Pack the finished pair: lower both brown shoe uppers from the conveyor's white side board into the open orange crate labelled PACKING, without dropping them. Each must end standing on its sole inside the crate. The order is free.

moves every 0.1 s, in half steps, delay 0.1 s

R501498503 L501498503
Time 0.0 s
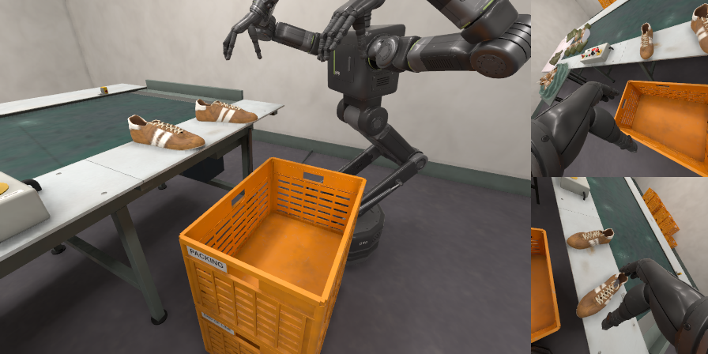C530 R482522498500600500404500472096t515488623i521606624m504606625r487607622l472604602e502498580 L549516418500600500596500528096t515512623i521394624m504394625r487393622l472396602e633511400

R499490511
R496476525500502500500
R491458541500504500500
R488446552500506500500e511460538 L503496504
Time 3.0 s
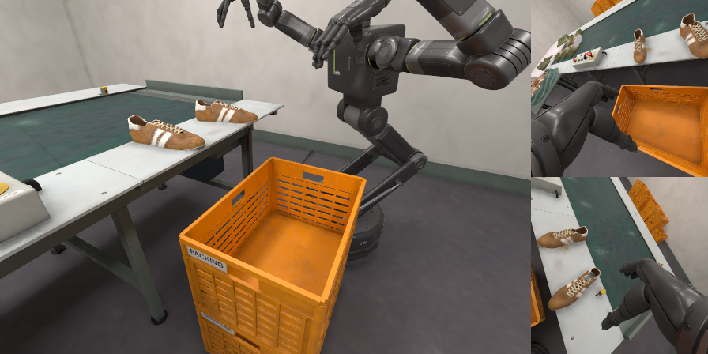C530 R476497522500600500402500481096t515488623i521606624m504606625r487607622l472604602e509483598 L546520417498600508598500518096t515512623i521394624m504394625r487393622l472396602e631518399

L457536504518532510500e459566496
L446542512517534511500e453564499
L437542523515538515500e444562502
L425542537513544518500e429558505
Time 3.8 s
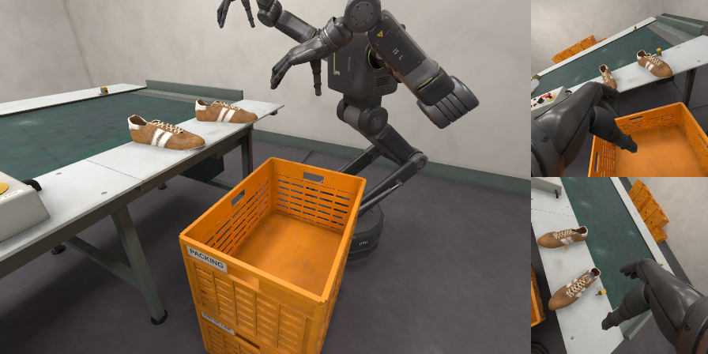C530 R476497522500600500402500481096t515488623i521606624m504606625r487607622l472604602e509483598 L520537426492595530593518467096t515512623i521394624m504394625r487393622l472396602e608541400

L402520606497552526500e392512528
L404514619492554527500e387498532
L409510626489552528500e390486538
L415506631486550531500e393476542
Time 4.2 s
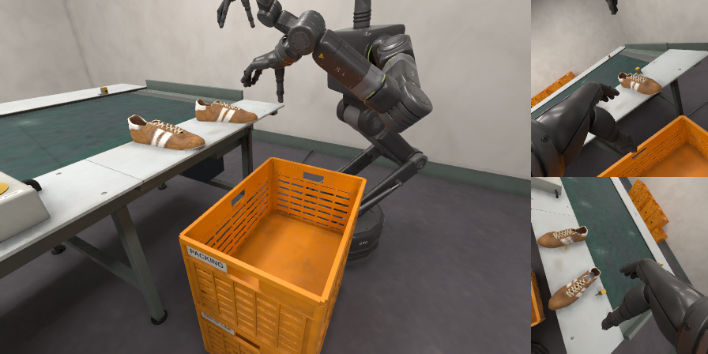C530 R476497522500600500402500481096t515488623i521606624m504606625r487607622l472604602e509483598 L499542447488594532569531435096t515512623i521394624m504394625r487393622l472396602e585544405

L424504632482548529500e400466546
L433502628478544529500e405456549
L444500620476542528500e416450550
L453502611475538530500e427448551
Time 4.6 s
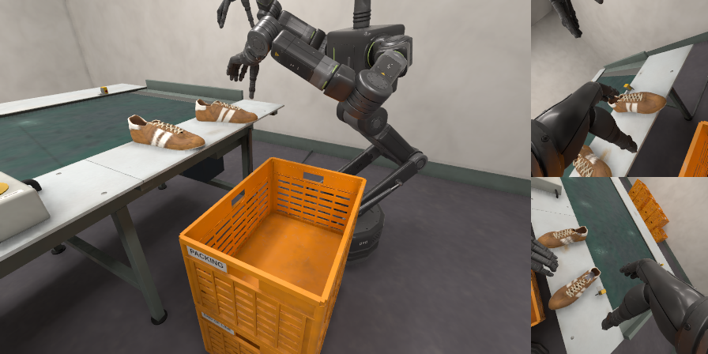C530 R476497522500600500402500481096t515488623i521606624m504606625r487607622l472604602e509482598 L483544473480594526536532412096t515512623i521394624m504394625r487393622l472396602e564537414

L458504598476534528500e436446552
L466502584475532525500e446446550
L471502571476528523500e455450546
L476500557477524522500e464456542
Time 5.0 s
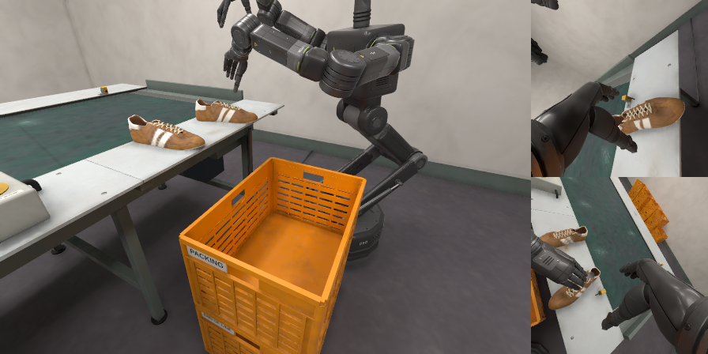C530 R476497522500600500402500481096t515488623i521606624m504606625r487607622l472604602e509482598 L473545493468593516507519402096t515512623i521394624m504394625r487393622l472396602e551526425

L480502546480518516500e471462537
L485500535483514514500e479468530
L491500525487512511500e486476522
L496496516493508510500e490484515
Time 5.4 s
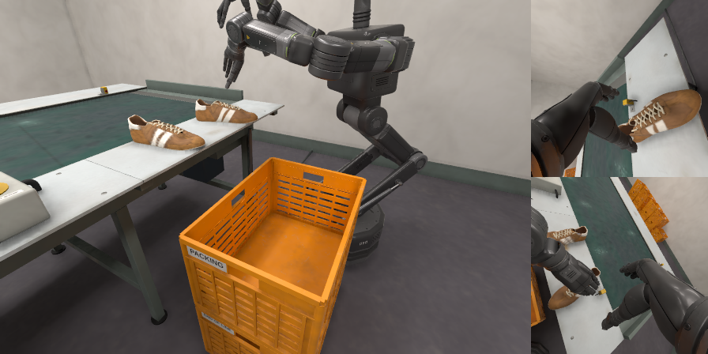C530 R476497522500600500402500481096t515488623i521606624m504606625r487607622l472604602e509483598 L468545503458590508491504400096t515512623i521394624m504394625r487393622l472396602e544518432

L498498508495504504500
hold
hold
hold
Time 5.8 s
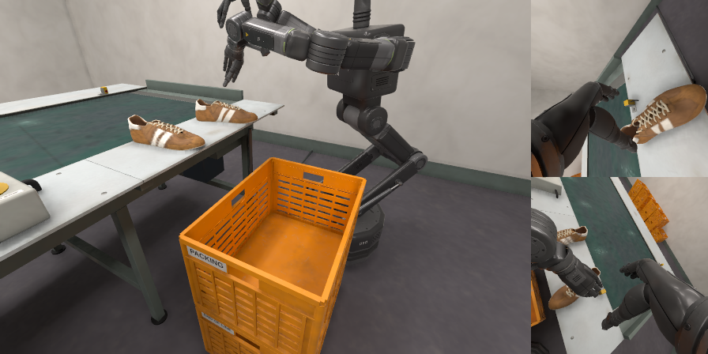C530 R476497522500600500402500481096t515488623i521606624m504606625r487607622l472604602e509482598 L466545505455589505487499401096t515512623i521394624m504394625r487393622l472396602e543515435

hold
R503498499
L504496500
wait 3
L490526497
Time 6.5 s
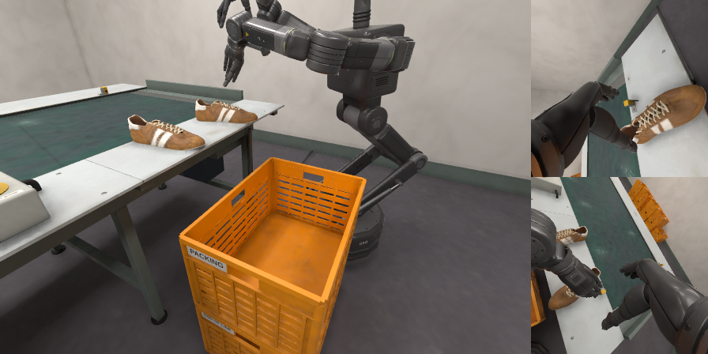C530 R476497522500600500402500481096t515488623i521606624m504606625r487607622l472604602e509482598 L467545505455589506487500401096t515512623i521394624m504394625r487393622l472396602e543515434

L476556494
L472586494
L474594497e491550516
L481592501e494546515
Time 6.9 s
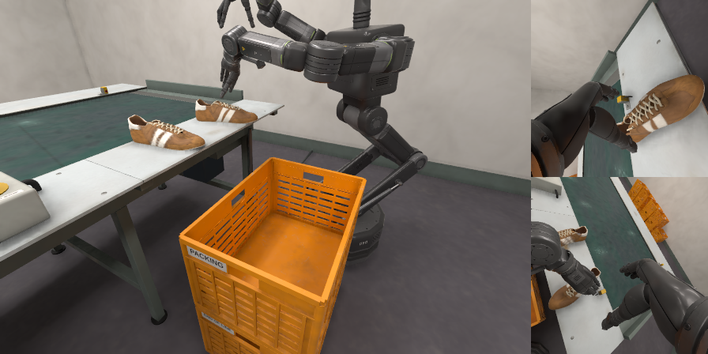C530 R475497522500600500402500481096t515488623i521606624m504606625r487607622l472604602e509482598 L462558504455589506487500401096t515512623i521394624m504394625r487393622l472396602e542521436

L487578502e497540514
L493558501e498532512
L496542500e499524511
L497522501
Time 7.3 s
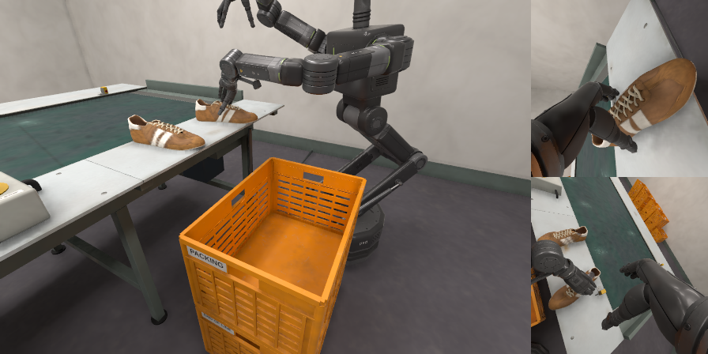C530 R476497522500600500402500481096t515488623i521606624m504606625r487607622l472604602e509482598 L459573504455589506487500401096t515512623i521394624m504394625r487393622l472396602e541529439

hold
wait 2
Lt500498501i500502501m500503500r500503500l500502501
Lt500496501i500505501m500505500r500505500l500503502
Lt500496501m500505500r500505500
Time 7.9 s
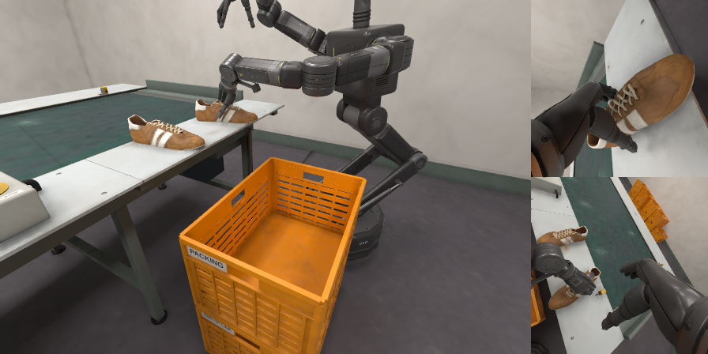C530 R476497522500600500402500481096t515488623i521606624m504606625r487607622l472604602e509482598 L459575505455589506487500401096t515512623i521395624m504394625r487394622l472396603e541531440

Lt500494501i500506500m500505500r500505500
Lt500494500i500505500m500505500r500505500l500503502
Lt500495500i500505500m500505500r500505500l500504502
Lt500496500i500505500m500505500r500505500
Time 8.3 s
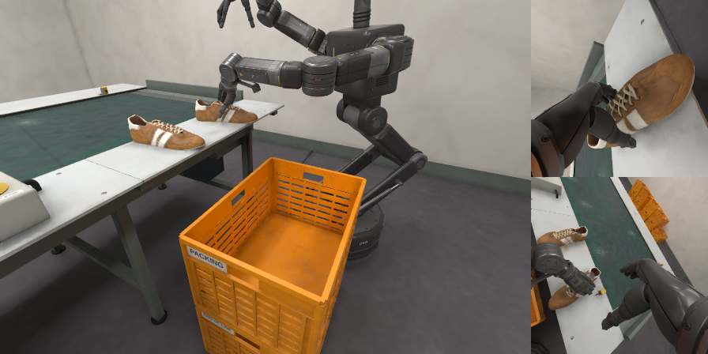C530 R476497522500600500402500481096t515488623i521606624m504606625r487607622l472604602e509482598 L459575505455589506487500401088t515504625i521403625m504401625r488401622l472399604e541531440

Lt500495500i500505500m500505500r500505500
Lt500495500i500505500m500505500r500505500l501502501
Lt500495500i500505500m500505500r500505500
Lt500495500i500506500m500505500r500505500l500502501
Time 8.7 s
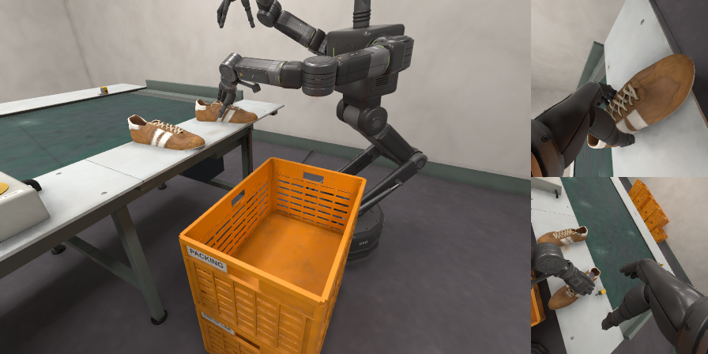C530 R476497522500600500402500481096t515488623i521606624m504606625r487607622l472604602e509482598 L459575505455589506487500401076t515499624i521408625m504407625r488407622l472403606e541531440

Lt499500500i500501500m500505500r500505500l500504502
Lm500505500r500505500
Lm500505500r500505500l500504502
Lt500494500i500504500m500501500l500507501
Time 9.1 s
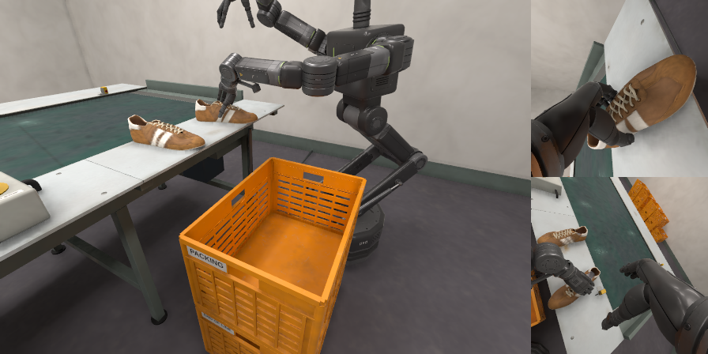C530 R476497522500600500402500481096t515488623i521606624m504606625r487607622l472604602e509482598 L459575505455589506487500401072t515498624i521410625m504413625r488413621l472407608e541531440

Lt501484500i500508500m500502499l500508501
Lt501475499i500512500m500504499l500505500
Lt501475499i500513500m500506499r500503500l500500499
L504494500t501475498i500515499m500508499l499499498
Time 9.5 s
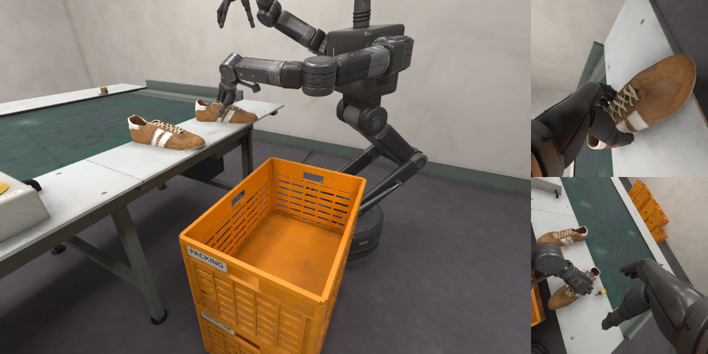C530 R476497522500600500402500481096t515488623i521606624m504606625r487607622l472604602e509482598 L459575504455589506487500401069t515496624i521411625m504413625r488416622l473418611e541531440

L507476499r500504500
L510452499i500515500
L514426499
L517418498
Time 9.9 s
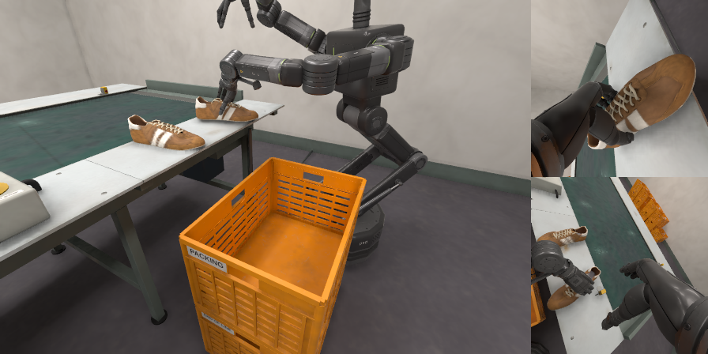C530 R475497522500600500402500481096t515488623i521606624m504606625r487607622l472604602e509482598 L459571504455589506487500401068t515495624i521412625m504413625r488417622l472417609e541529439

L513440498e502468492
hold
L502496501
hold
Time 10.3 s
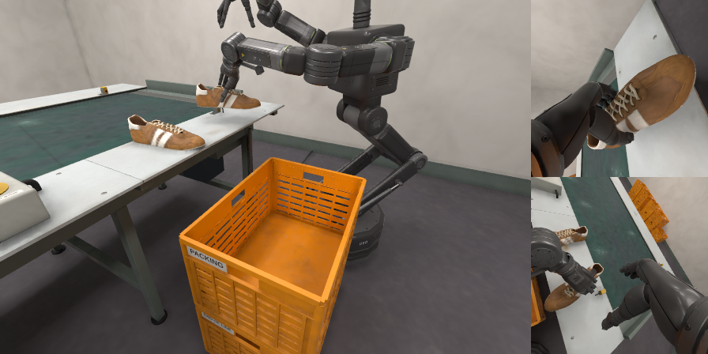C530 R476497522500600500402500481096t515488623i521606624m504606625r487607622l472604602e509482598 L462560504455589505487499401068t515495624i521412625m504413625r488417622l472417609e542523437

hold
hold
hold
R502502501 L503496499
R500512500e495514497 L503494499e496506498
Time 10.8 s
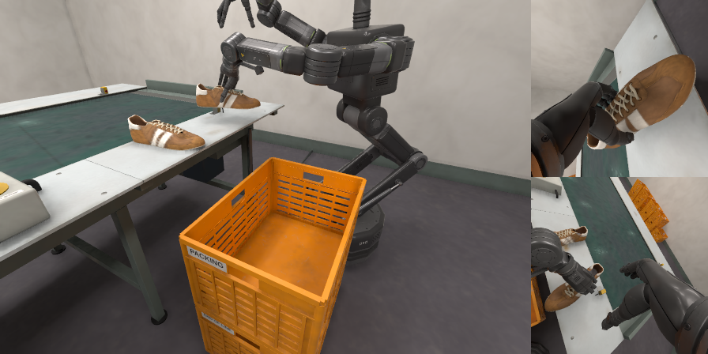C530 R476497522500600500402500481096t515488623i521606624m504606625r487607622l472604602e509482598 L462560504455589506487500401068t515495624i521412625m504413625r488417622l472417609e542523437

R500520500e489526494 Le494512494
R501528498e487536495 Le490516493
R501530498500500500500e485538494 L502492501e489516492
R500534500e482544495 Le487520491
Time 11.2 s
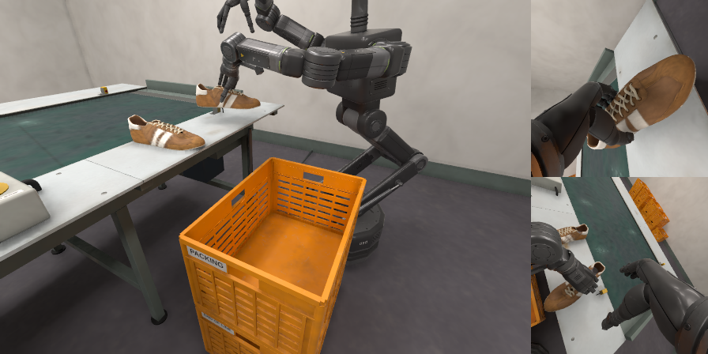C530 R475502522500600500402500481096t515488623i521606624m504606625r487607622l472604602e507487598 L461560504455589506487500401068t516495624i521412625m504413625r488417622l472417609e541525436

R502536501e481548494 Le486524488
R502540501e481550494 Le485526490
R503542499501500498500e479552493 Le483528489
R503538499e479550493 Le482528491
